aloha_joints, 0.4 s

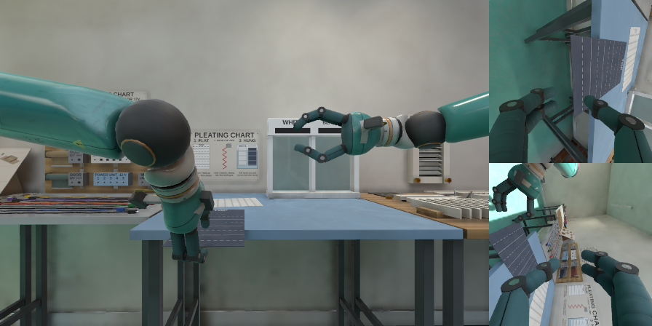R joints 98 80 -78 90 15 45 78, 603 -129 1041, 23 97 -2, 6 1 100, 31, tips 0 -24 146, 12 24 146, -12 24 146. L joints 104 56 -84 125 -142 81 94, 544 83 840, 68 -5 -74, 73 -10 68, 39, tips 0 29 145, 12 -28 147, -12 -28 147. Torso joints 385. Base. Head 0 0. Camera 185 -1 981, 100 0 0, 0 -100 0
[1.813, 0.980, -1.459, 2.186, -2.474, 1.416, 1.639, 0.31, 0.000, 0.029, 0.145, 0.012, -0.028, 0.147, -0.012, -0.028, 0.147, 1.711, 1.392, -1.359, 1.565, 0.267, 0.793, 1.361, 0.25, 0.000, -0.024, 0.146, 0.012, 0.024, 0.146, -0.012, 0.024, 0.146, 0.385, 0.000, 0.000, 0.000, -0.002, 0.001]

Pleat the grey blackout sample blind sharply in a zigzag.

[1.744, 0.928, -1.474, 2.158, -2.601, 1.468, 1.770, 0.31, 0.000, 0.029, 0.145, 0.012, -0.027, 0.146, -0.012, -0.027, 0.146, 1.759, 1.276, -1.383, 1.355, 0.212, 1.086, 1.449, 0.25, 0.000, -0.025, 0.146, 0.012, 0.024, 0.146, -0.012, 0.024, 0.146, 0.385, 0.000, 0.000, 0.000, -0.002, 0.001]
